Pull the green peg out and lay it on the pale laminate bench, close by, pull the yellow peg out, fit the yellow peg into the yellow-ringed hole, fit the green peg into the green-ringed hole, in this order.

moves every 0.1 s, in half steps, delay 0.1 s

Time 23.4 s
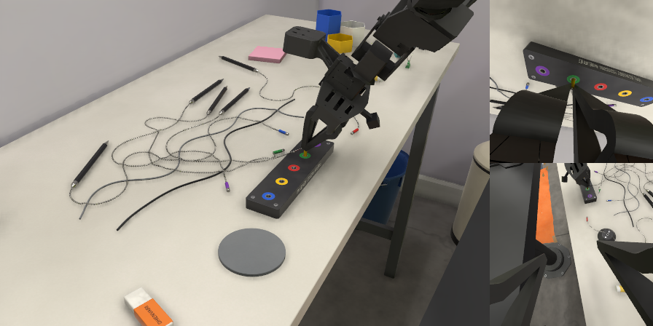C531 R581554457465575444413495549066 L523589407452585522460502408004

L502444514503496502500
L502444514
hold
hold
L502456514509500501500
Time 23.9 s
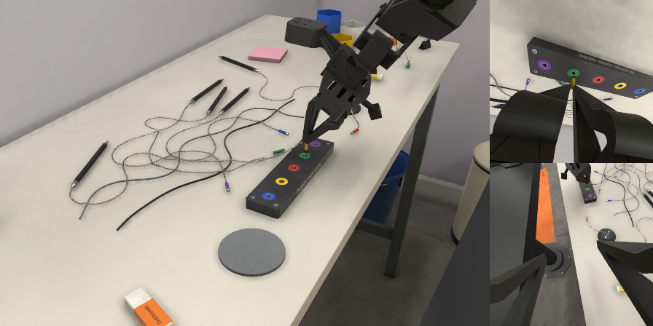C531 R581554457465575444413495549066 L523586407451585518462498407004

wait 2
L490450500513502499500
L477446481514504498500
L461444455
L451450438514504498500
L450462432514504498500
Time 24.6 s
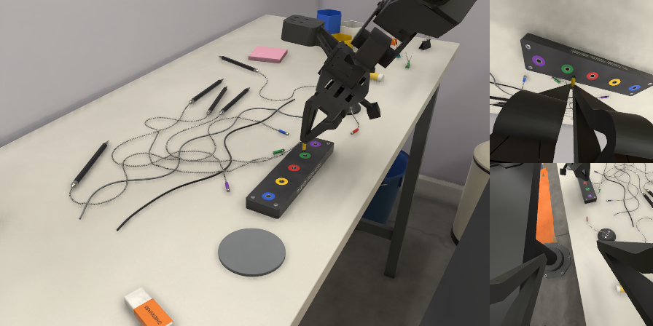C531 R581554457465575444413495549066 L521584404452586520461500408004

L453472436514504498500
L464480451514504498500
L473484468
L485482484
L491478496510502500500
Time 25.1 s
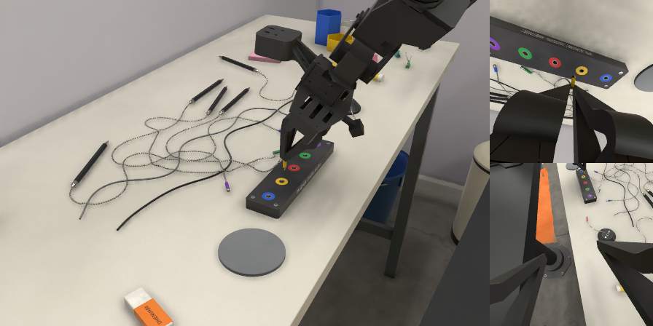C531 R581554457465575444413495549066 L514584392454586523460504409004

hold
hold
hold
L498488503504502501500
L500504500502502501500
L501506498499502502500
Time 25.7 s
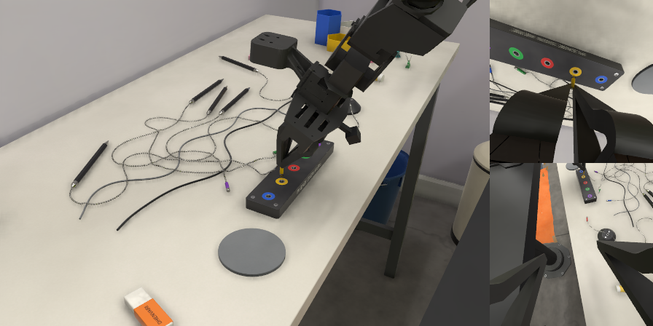C531 R581554457465575444413495549066 L513586390456586525459505409004

hold
hold
hold
hold
L499502502
L499504502
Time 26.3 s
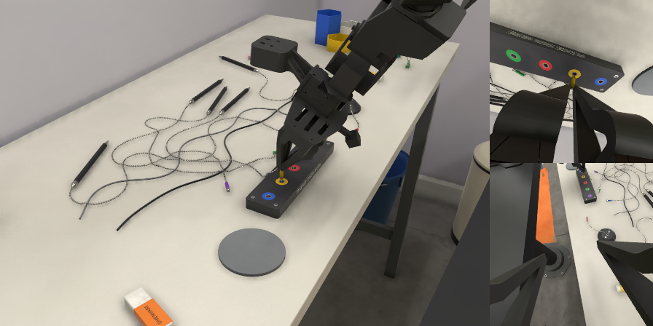C531 R581554457465575444413495549066 L513587390455586524459504409004

L500508500498500499500
L500508500
hold
L500504500500500500500
hold
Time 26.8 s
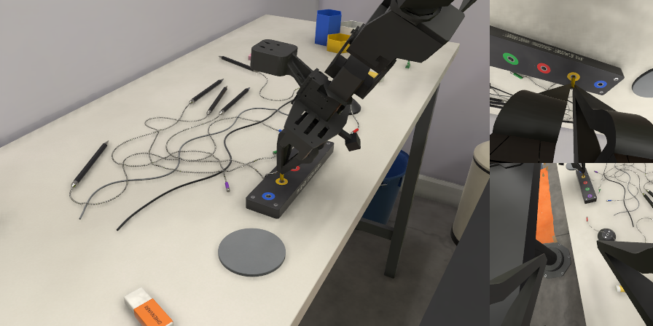C531 R581554457465575444413495549066 L513588390456586524459504409004

hold
L498508499
L500516497
L502522494498500499500
L503526490494500498500
L504526488
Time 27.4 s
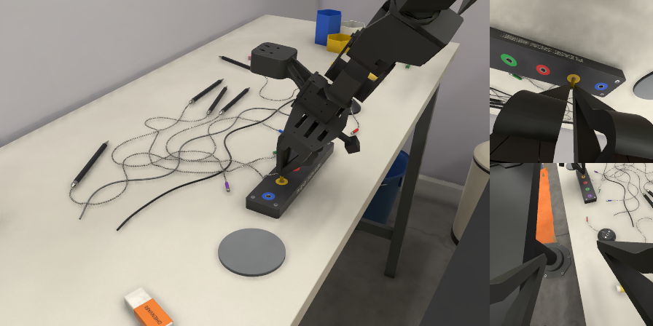C531 R581554457465575444413495549066 L513589390455586524459504409004

hold
hold
hold
L501516488
hold
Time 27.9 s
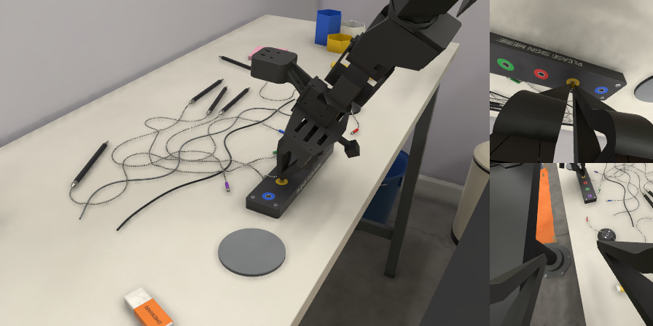C531 R581554457465575444413495549066 L513591390456587524458503409004

hold
L501518488
L501522488
L501522488
hold
hold
L502524487
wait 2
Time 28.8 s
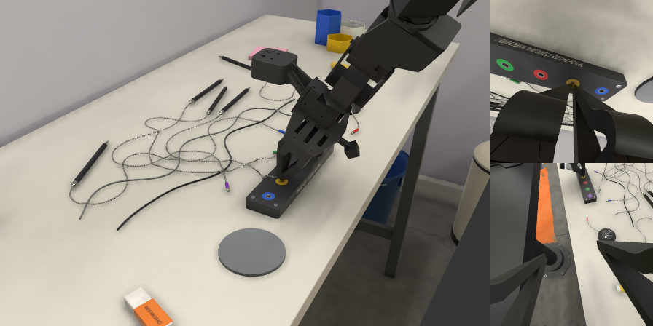C531 R581554457465575444413496549066 L513591390456586524458504409004

L502526487
hold
hold
L501496498500500500500
L499472509507500500500
L497468510509500501500
L497466510
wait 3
L497466510509500501512
hold
hold
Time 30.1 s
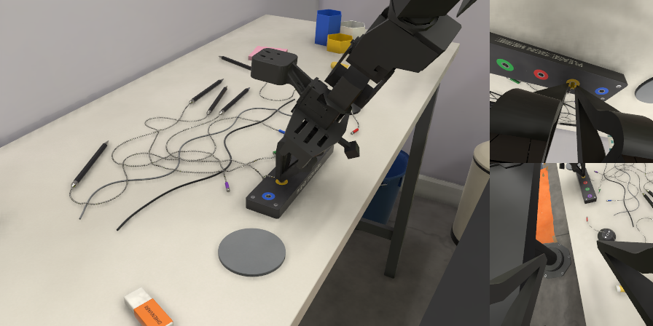C531 R581554457465575444413496549066 L513591390455586524458504409016

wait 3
L495452516510496497500
L494440523510492490500
L492444529506484477500
L491456533503476468500
L492462539504470461500
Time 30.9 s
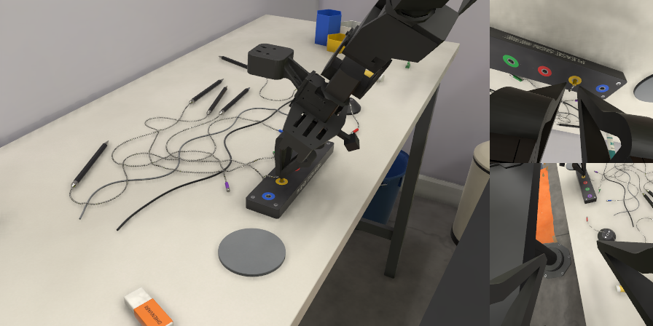C531 R581554457465575444413496549066 L513589391459589522461505408016

L494468543503468458500
L494478545503468458500
L495482548503468455500
L495484551503468455500
L494488553503468455500
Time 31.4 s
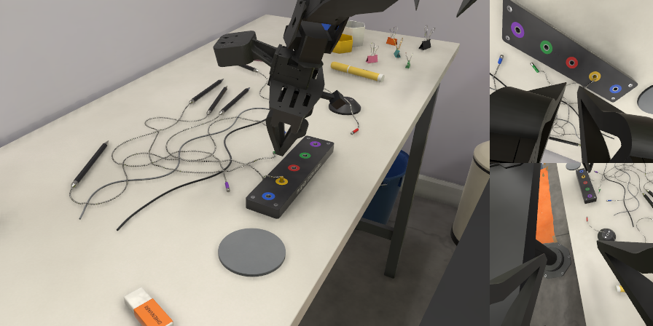C531 R581554457465575444413496549066 L512585397481597516482513402016

L495490551503470455500
L496494549503470455500
L496496546503470455500
L497500545504468456500
L497504542504468456500
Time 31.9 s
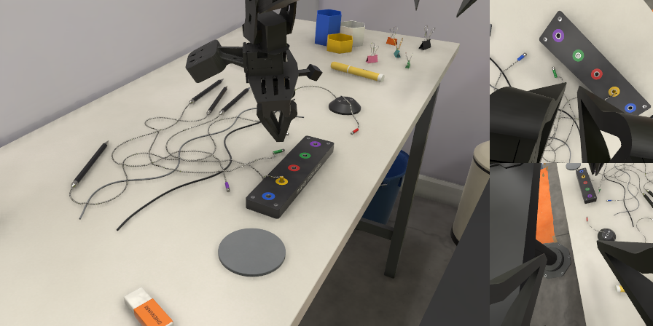C531 R581554457465575444413496549066 L512586405507599514507514401016

L497506538503468455500
L497508535503470455500
L496508529503470455500
L497510525503470455500
L498510520503468458500
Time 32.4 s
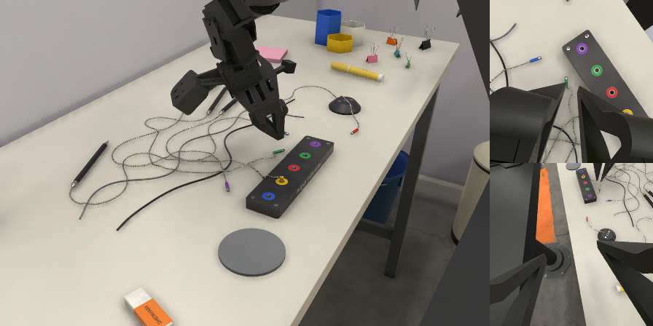C531 R581554457465575444413496549066 L513589411533593518530508405016

L497508518502470460500
L495508514504474464500
L496508512504480471500
L496510509504486481500
L496504509504492488500
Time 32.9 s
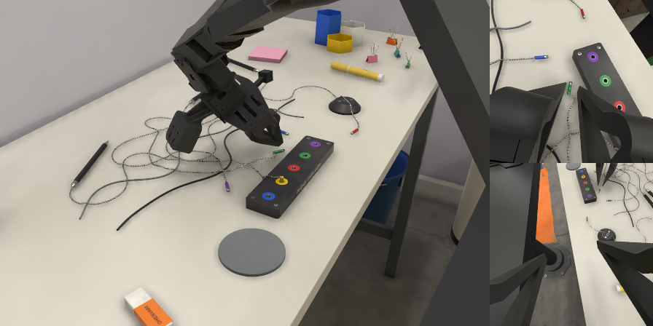C531 R581554457465575444413496549066 L513594413552581525547497412016

hold
hold
hold
hold
L497496508
L498508506504498501500
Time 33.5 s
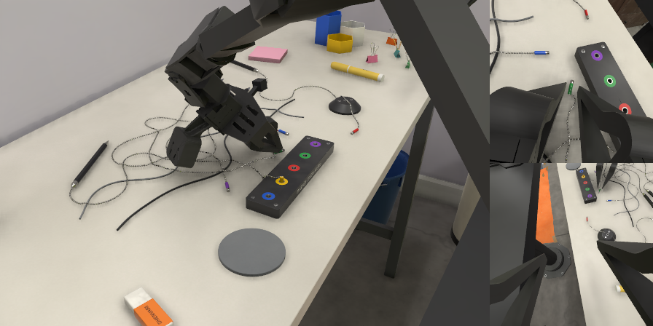C531 R581554457465575444413496549066 L513597413556579527550494414016

L498508506
hold
L499498502502498501500
hold
hold
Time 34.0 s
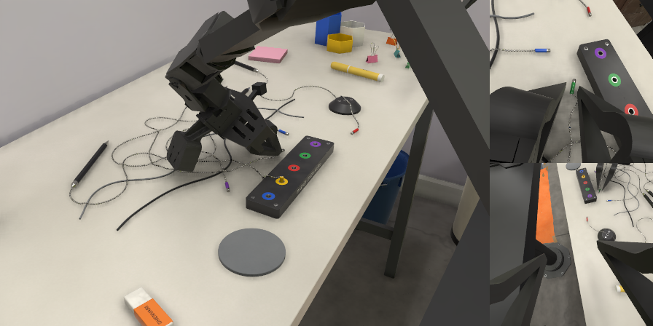C531 R581554457465575444413496549066 L513598413555578528551495414016

L499496502502500501484
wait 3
L498478506503500502500
L495442514508500506500
L494418518511500505500
L493406520
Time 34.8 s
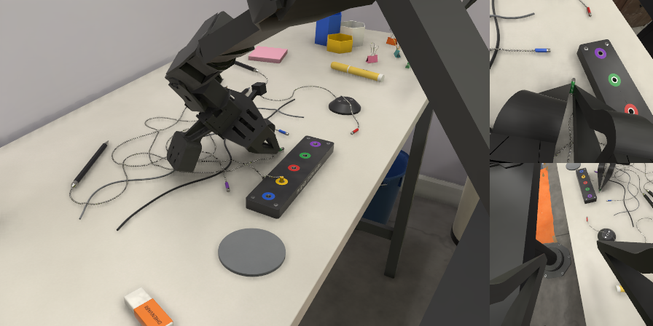C531 R581554457465575444413496549066 L513598413556578528551495414004

L492402521
hold
hold
hold
hold
